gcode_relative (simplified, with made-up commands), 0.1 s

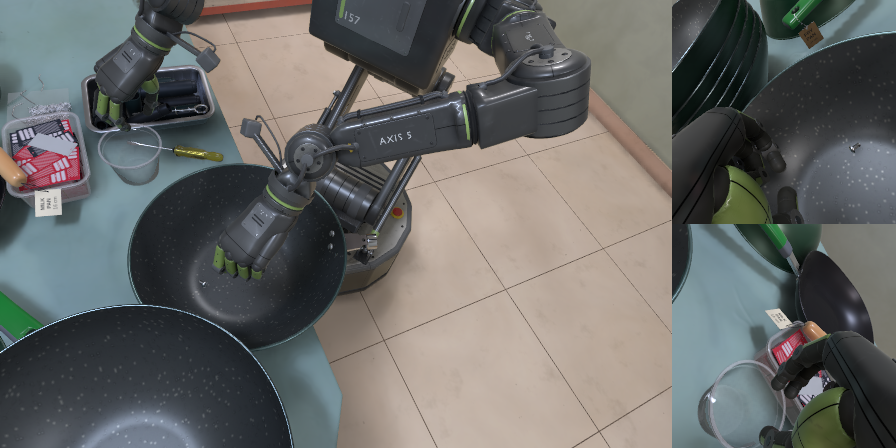R 475 -261 151, -6 -17 -98, 97 -25 -2, 32, tips 15 23 124, 24 70 125, 7 70 125, -10 40 66, -22 39 59. L 589 49 118, 0 0 -100, -97 24 0, 6, tips 18 -32 107, 18 -62 108, 6 -44 75, -10 -40 66, -21 -40 60. Camera 849 244 750, -53 -15 -83, -48 86 16

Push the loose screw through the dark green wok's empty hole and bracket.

T1 G91 G1 X2.2 Y1.9 Z2.5 A3.1 B0.6 C-2.4 S32.4
T2 G91 G1 X3.2 Y-6.2 Z-6.7 A0.0 B0.1 C0.9 S6.0
